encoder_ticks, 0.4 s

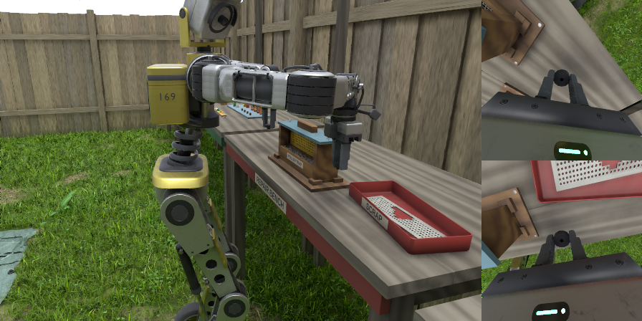R joints 89 58 -91 117 88 -88 -131, 393 -227 105, 1 0 -100, 16 -99 0, 29. L joints 98 84 -102 134 -93 86 89, 303 308 104, 1 0 -100, -63 78 0, 28. Torso joints 437. Base. Camera 16 -1108 404, 11 95 -30, 99 -12 0
3056,2706,1009,3374,3047,1050,563,29,3162,3000,886,3571,995,3027,3062,28,437,0,0,2048

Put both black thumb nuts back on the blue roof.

3156,2531,1051,3313,3162,969,320,19,3336,2779,872,3506,1167,3071,3624,0,436,0,0,2048
